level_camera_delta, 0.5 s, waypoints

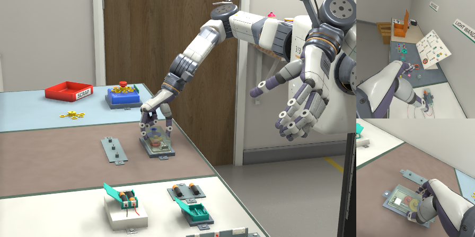R -63 610 1687, 7 97 -24, -96 1 -27, 35, tips 16 13 124, 15 80 125, 6 45 63, -10 43 56, -22 42 50. L 158 301 972, -77 63 -8, -27 -21 94, 96, tips 15 12 123, 21 -106 124, 4 -106 125, -13 -107 122, -28 -104 102. Base. Camera 652, 0 31 95, 100 -1 0

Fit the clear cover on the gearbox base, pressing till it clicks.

R500527505502501497485t500526495i502475495m500500500r500500500l501500500 L497501501500500500500 B500500500
